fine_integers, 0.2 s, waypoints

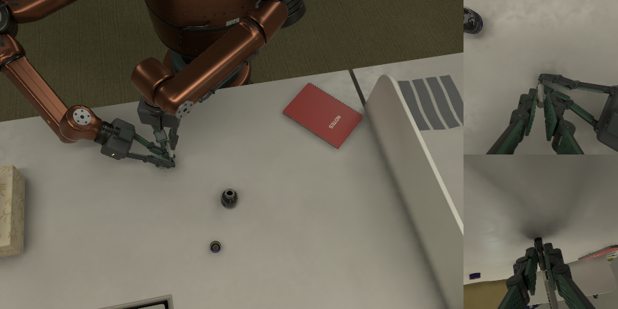R 597 -210 34, 28 78 -56, -94 34 1, 14. L 601 -194 139, 1 0 -100, -34 -94 0, 14. Camera 1187 -152 1138, -46 11 -88, 19 98 2
59726,-21005,3448,-12942,18472,6936,1364,60101,-19361,13920,30938,-5448,82,1393

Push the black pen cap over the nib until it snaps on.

59776,-21042,3408,-12955,18478,6903,635,60141,-19325,13886,30931,-5448,79,1743
